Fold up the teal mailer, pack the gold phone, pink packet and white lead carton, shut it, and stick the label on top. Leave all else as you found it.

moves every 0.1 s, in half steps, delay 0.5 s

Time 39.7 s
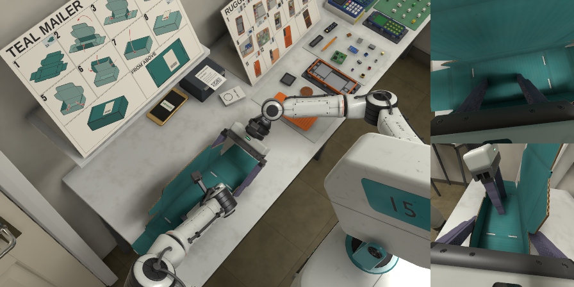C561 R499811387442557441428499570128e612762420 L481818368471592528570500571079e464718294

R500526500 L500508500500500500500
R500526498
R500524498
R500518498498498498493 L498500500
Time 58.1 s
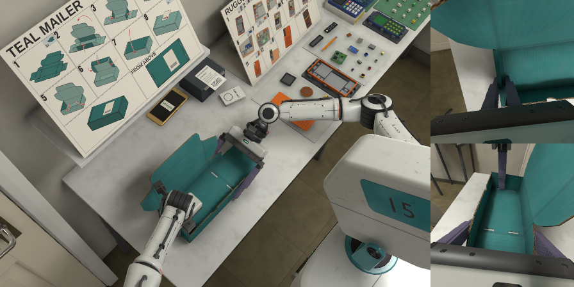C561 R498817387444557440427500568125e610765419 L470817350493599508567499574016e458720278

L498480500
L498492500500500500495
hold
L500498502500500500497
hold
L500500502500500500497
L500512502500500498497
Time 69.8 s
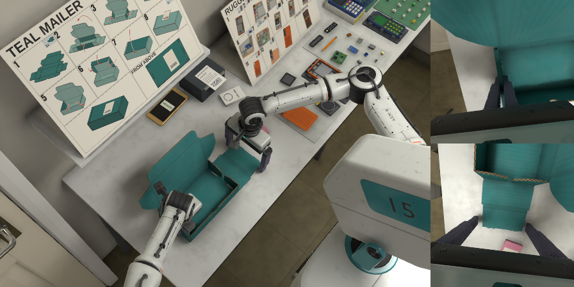C561 R521819411500600500427500568127e594738423 L470818350493599507567500574008e459720279

R496470497
R493464493
R489458488
R486456484
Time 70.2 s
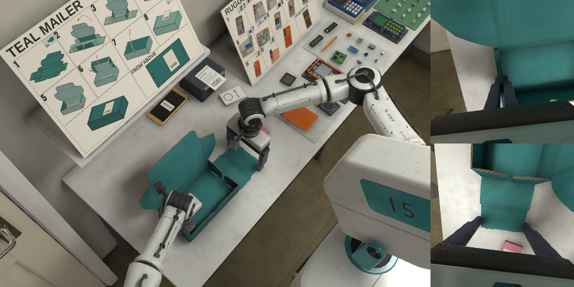C561 R520819412500600500427500568113e594738423 L470818350493599507568500574008e459720279

R481454479
R475456472
R472458470
R470464468500500500515
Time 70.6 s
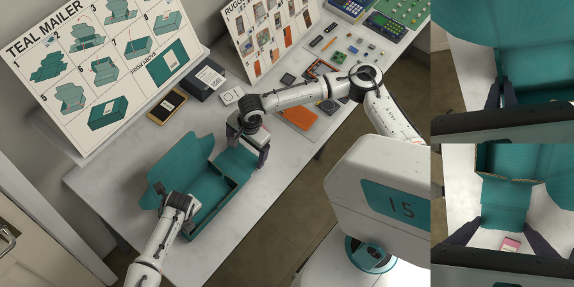C561 R520812411500600500427500568113e593735423 L470818350493599508568499574008e458720278

R481478479
R491492491498500502500
hold
hold
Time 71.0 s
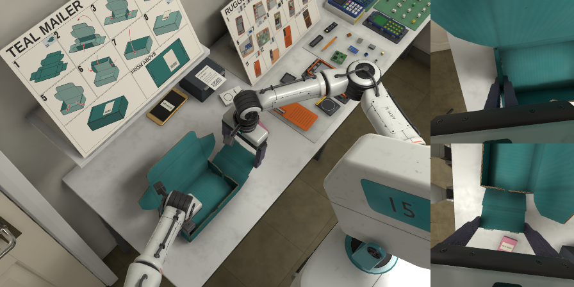C561 R515802406500600500427500568113e589731422 L470818350493599507567500574008e459720279

hold
R501500504500506500460
R520498519500542502460
R538496533499582506460e558494520
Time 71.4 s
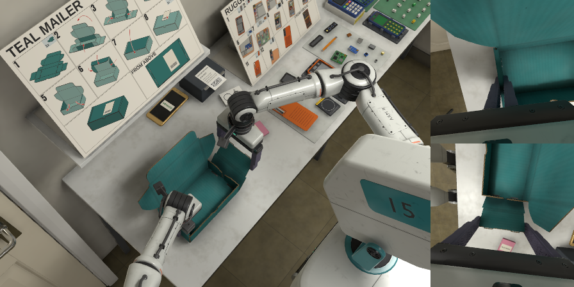C561 R513799403500600500427500568128e586730421 L470818350492599507567500574008e459720279

R549496543499602508460e568492519
R549498543501604508460e566496517 Le500504500
R547508539499604506460e559502512
R546518536499604506460
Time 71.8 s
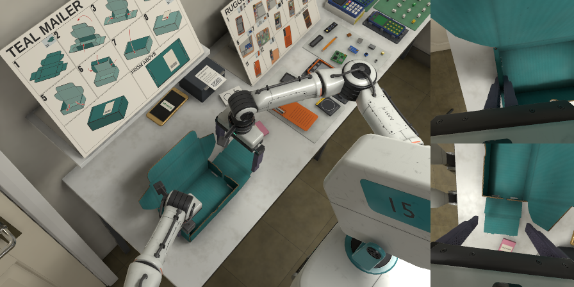C561 R515799405499600500436499577127e588730422 L470818350493599507567500574008e459720279

R544534534499604506460
R536538529499596506500
R522526517499560504468
hold
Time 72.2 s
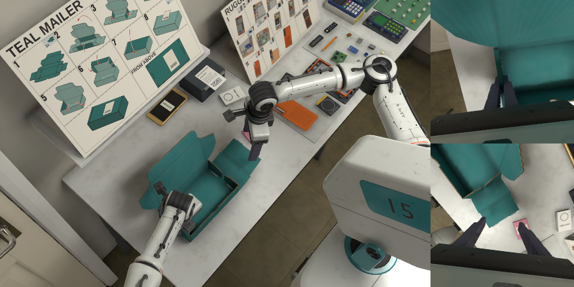C561 R525799414494600503508498600088e603729426 L470818350493599507567500574008e459720279

hold
hold
R500500500500500500500
hold
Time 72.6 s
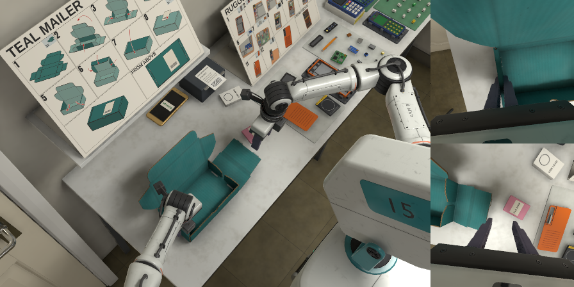C561 R533805419492599507566500575048e612733426 L470818350493599507567500574008e459720279

hold
R495534495
R491562491
R486540486
R479494479e478490499
R473460472
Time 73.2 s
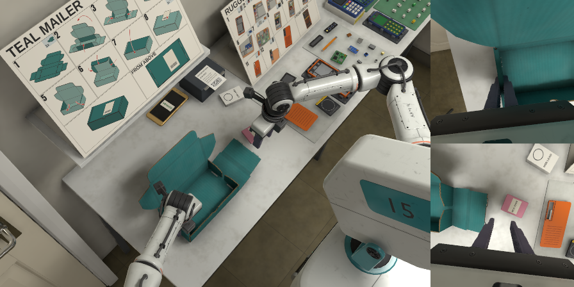C561 R533805419492599507567500574043e612733426 L470818350493599507567500574008e459720279

R470442466
R461440457
R454446449
R449458443
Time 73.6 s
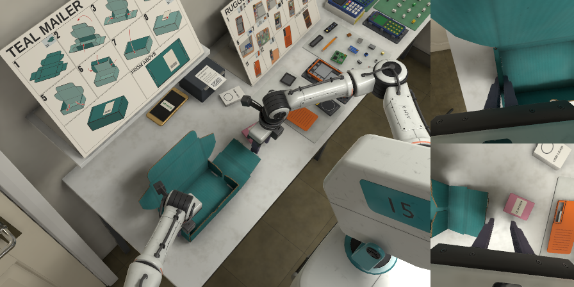C561 R531813417493599507567500574043e608735426 L470818350492599507567500574008e459720279

R445470440
R443480440
R445494442e433490475
R452506449
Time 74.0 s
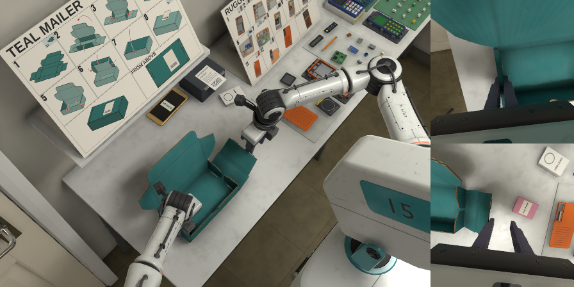C561 R524801410492599507567500574043e600730425 L469818350492599507567500574008e459720279

R461518457
R470534466
R475546474
R480554481
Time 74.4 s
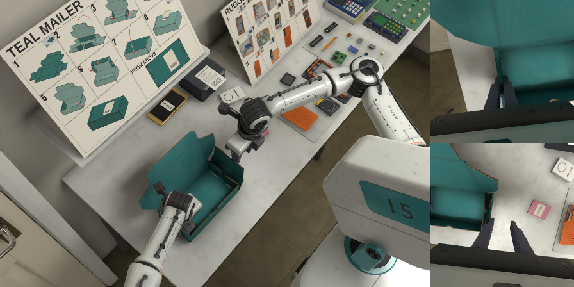C561 R512795397493599507567500574043e585728420 L469818350493599507567500574008e459720279

R488560486
R493564493
R498562500500500500491
R505546507e502516500
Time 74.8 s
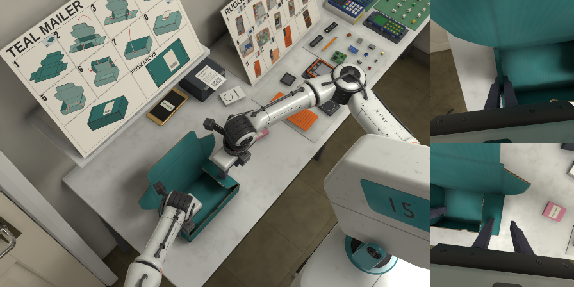C561 R505800389493599508567499574043e577731416 L469818350493599507568500574008e459720279

R511526512500500500476
R510510513
R507506509500500500490
R507506509502500498491
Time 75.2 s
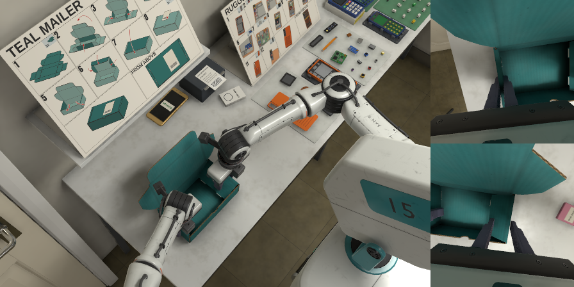C561 R502814386492599507567500574044e574738414 L469818350493599507567500574008e459720279

R507506509
hold
hold
R503494506 L500508500502500500505
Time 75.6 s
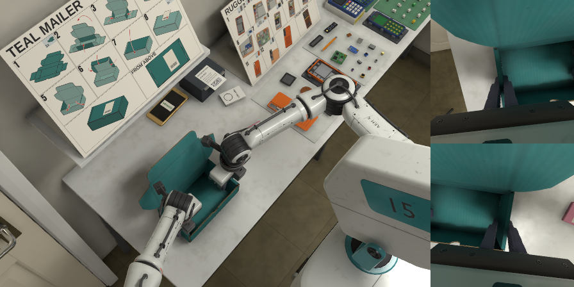C561 R504817388492599506567501574021e577738416 L470818350493599507567500574008e459720279

R505482507502500498495
R503482506
R500490502500500498497
hold
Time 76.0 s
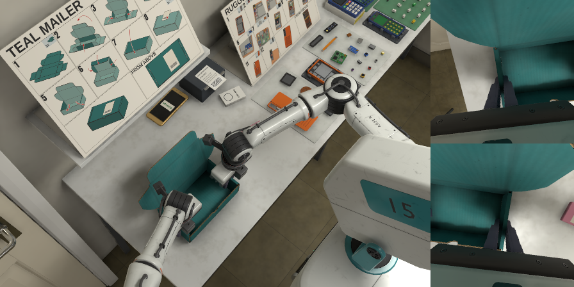C561 R504817388491599506567501574016e577738416 L470818350493599507567500574008e459720279

R500500500500500500497
R500514500
R498526500
R498532500498500502497
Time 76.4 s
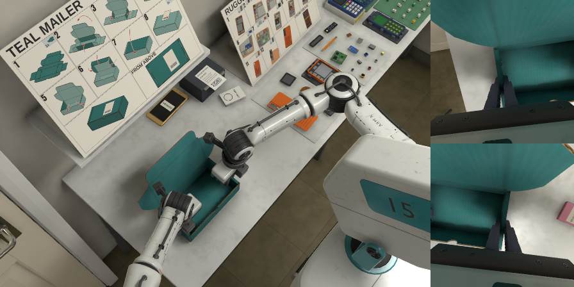C561 R505814389492599507567500574011e577737416 L470818350494599508567498574009e458720278

R500534500500500500505
R500542500500500500500
R500548500
R500548500
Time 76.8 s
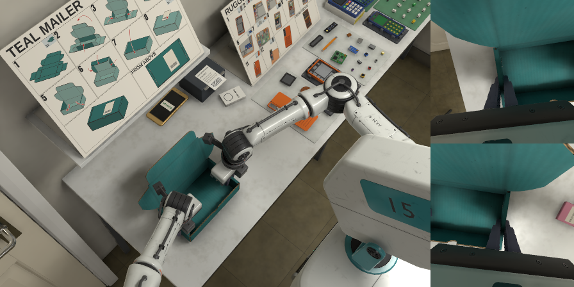C561 R505816389493599508567499574009e577738416 L470818350493599508567499574009e459720279

hold
R502520498 L498504500
R502502498498500498521 L498500500500502500521
R502498498
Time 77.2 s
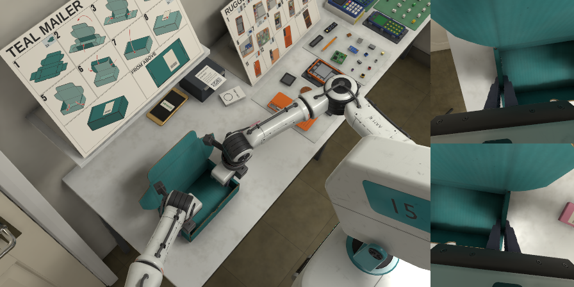C561 R505817389492599508567499574009e577739416 L470818350493599507567500574009e459720279

hold
L500498498
hold
L500500500
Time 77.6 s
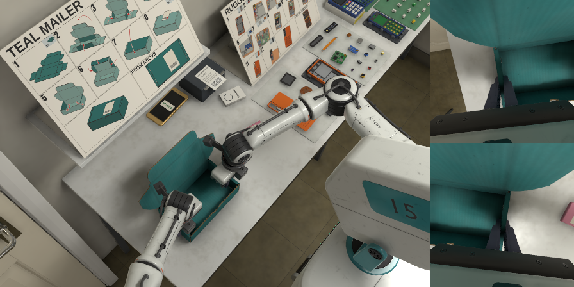C561 R505818390492599508567499574019e578740416 L470818350492599507567500574009e459720279

hold
hold
hold
hold
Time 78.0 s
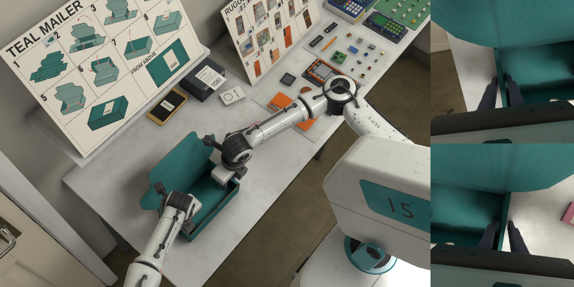C561 R505818389493599507567500574030e577740416 L470818350493599507568500574030e459720278

hold
R502500502
hold
R500500500
hold
R500494500e498492500 L500494500
R500466500e500476502 L500466500
R500436498e503464504 L500436502
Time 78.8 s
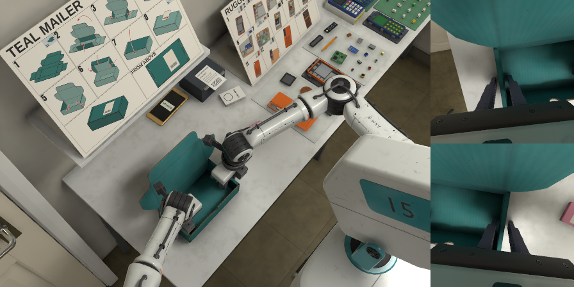C561 R505818389493599507567500574030e578739416 L470818350493599507568500574030e459720278

R500420498e503460504 L500420502
R502424500500502500500e502462502 L498424498e503478490
R507454511 L489456490e501480480
R513488520 L482490483e500490484
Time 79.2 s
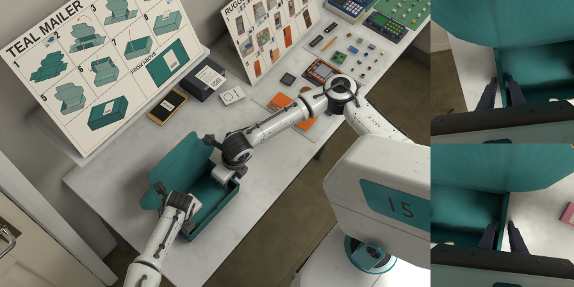C561 R505815389493599507567500574030e578737416 L470815350493599507568500574030e459718278

R510504515 L485502490
L494502497
hold
hold
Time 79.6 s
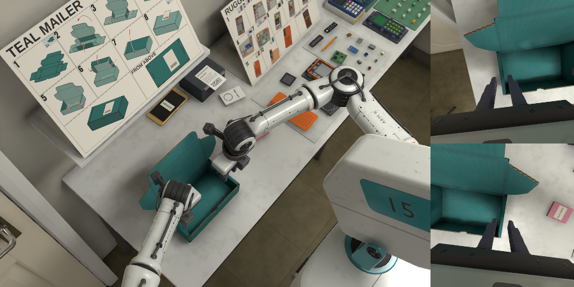C561 R506801390492599507568500574030e579730417 L469801349492599507568500574030e459712274

R500510502 L498512500
R497518504 L498522500
R497526504 L498528500
R498530502 L498530502
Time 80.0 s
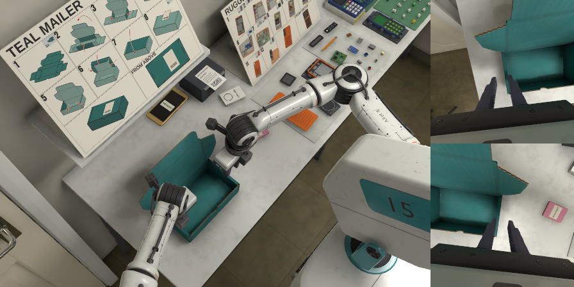C561 R507801392493599507568500574030e581730418 L467801348493599507568499574030e459712272

R500534502 L498534500
R502544502 L496544499
R502544502 L496544499
R502540502 L496540497
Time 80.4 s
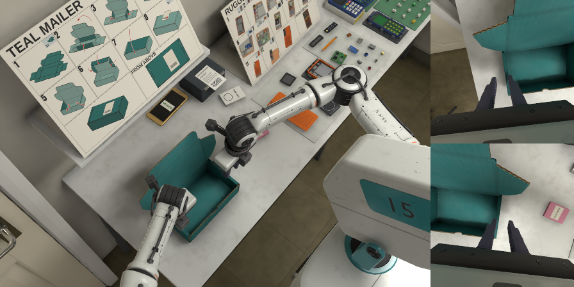C561 R507804392492599507568500574030e580732418 L467804348493599508568499574030e459714273

R504516503 L496516497
R505490505501494494512 L495490493496504499513e503486494
R513470520501464494500 L480472485496534501500
R520456535501434494500 L464458479496566501500
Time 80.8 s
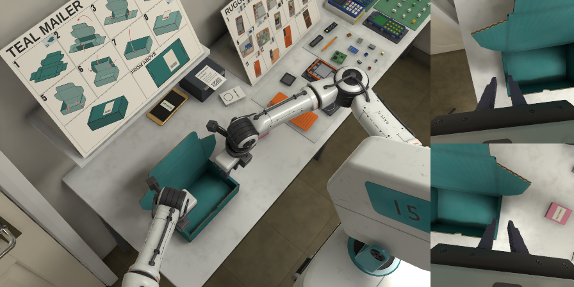C561 R507804392490599507568502574030e581733418 L467804348493599509568498573029e458715273

R518456543499420494500 L459456478494580499500
R514462548497416494500e523482509 L454462484494582497500
R501468551497416494500e506480501 L450466495494584497500
R487470549499416494500 L451470508494584499500e503500525
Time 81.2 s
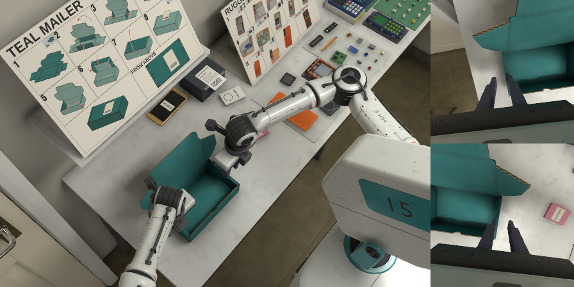C561 R508802394493600505559500581031e582731419 L465802347495600508575499566040e458713270

R472476547499416494500 L453478522492584499500
R462478545499416494500 L451480534494584499500
R458488541497416494500 L455488538494584499500
R459488537499422496500 L457488539494580499500
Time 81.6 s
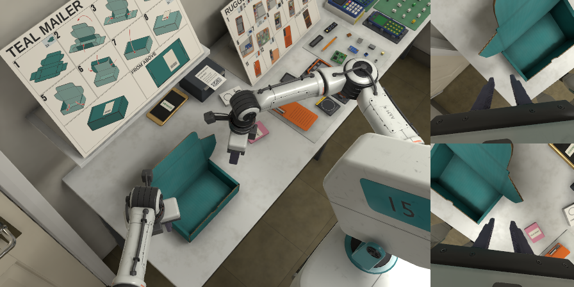C561 R511793404496600500502501600042e587727421 L455793343501600505599499511042e458714266

R475494523500450498500 L474492525496550499500
R491498509 Le506494515
L498500500502502502500
R500500500502500500500
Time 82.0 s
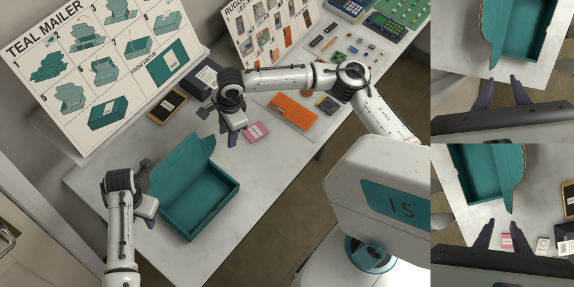C561 R502788415503600496437505578042e577726416 L444788351504600498583495444042e459716277

hold
L500500500
hold
R493500491 L509500509
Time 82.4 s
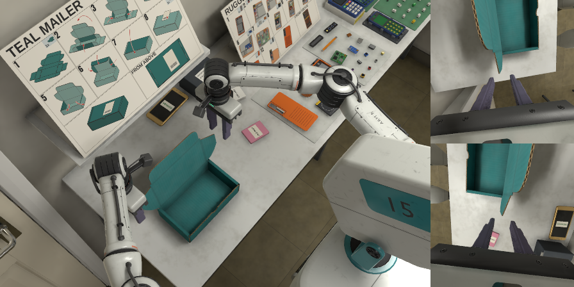C561 R500787417504600497426505568042e572726413 L442788353504600496574495433042e461716284

R479500475 L523500523
R467500463 L534502535
R465500461 L537500537
R476500467500500500472 L533498527500500500472
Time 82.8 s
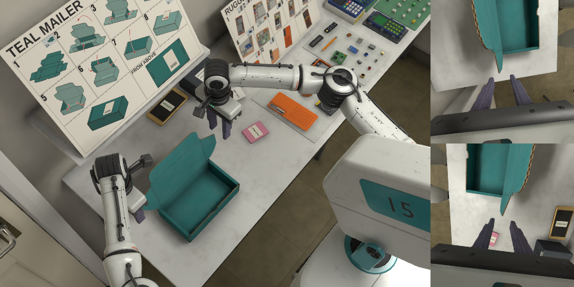C561 R500787417504600497426505568042e572726413 L441788353504600497574495433042e461716283

R497500475 L524498505
R510498487500500500460 L513498492500500500460
R507498495500500500460 L505498495500500500461
R502500498500500500466
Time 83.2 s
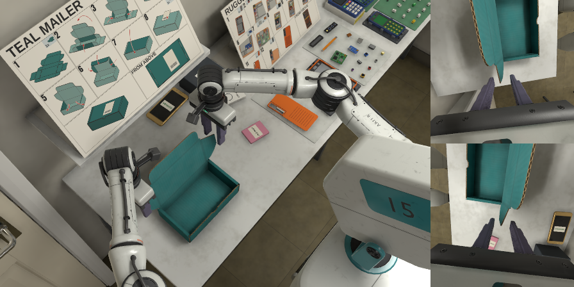C561 R494787410504600497426505568042e566726409 L448788359504600496574495433042e462716288

L500502500
hold
hold
R500500498500514500500e502494500 L502502498500486500500
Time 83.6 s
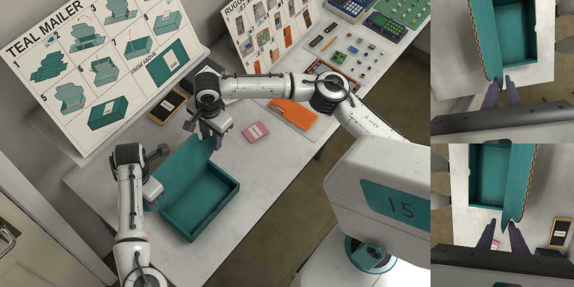C561 R494787406504600497427505568012e566726409 L451787359503600496574495433002e462716288

R505500493500540500500 L509502495500460500500e499490492
R510498485502568498500 L515502492498432502500e500484488
R511498479503590496500 L521502491498410502500e500482488
R505500474503602496500 L527500496496396503500
R502500472503610496500 L528500500496390503500
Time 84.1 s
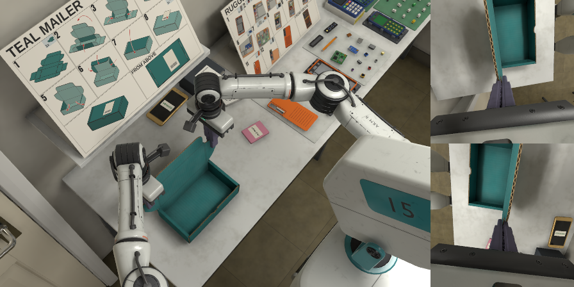C561 R494787406504600497427505569002e567725409 L451787359503600496575495434002e462716288

R498500469503612496500e493494495 L529500506496388503500e507484505
R492498471503612494500e487490490 L527502510496388503500e511482512
R487498474503610494500e482492485 L524502515496390503500e512484516
R483500480503610496500e480496483 L519502521496392503500e513484522
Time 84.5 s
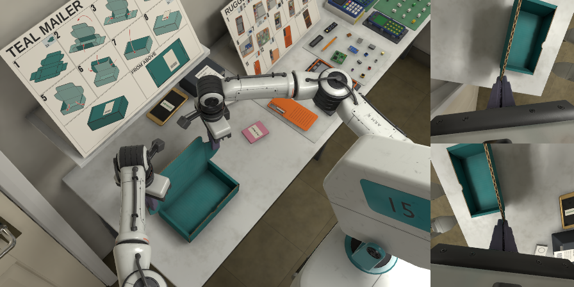C561 R496787403504600498474503596002e569724410 L455787358503600497598496483002e463712286

R484500486503584496522e484498486 L512502518497416504522e511488520
R491500495500540498500 L505502509498458502500
R498500498
R500500500500502500500
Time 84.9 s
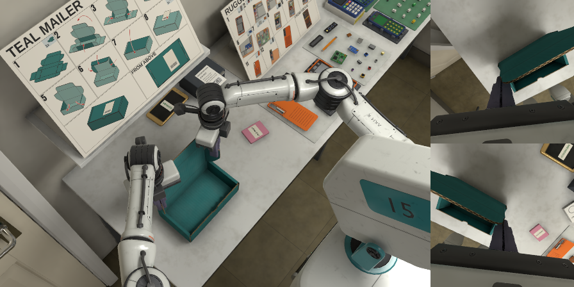C561 R495787397504600497554500584002e567723409 L461787359504600496579499561002e464708288

hold
hold
R506500503498476502500 L497500496502524500500
R513500510496432501500 L490500487504566499500
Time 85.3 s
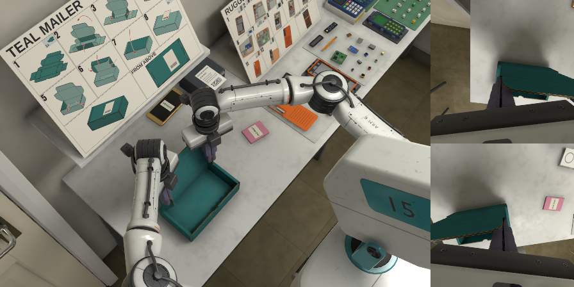C561 R493787394504600497587498550002e564723407 L463787362505600496541502591012e466707291

R515494520499402504500 L480494483506598501500e487508474
R508482529503392508500e522490517 L469482490507608505500e491500475
R502456531509410511500e524474515 L470456498509590509500e496488473
R497424524514444514500e523458509 L477424503512556516500e500470468
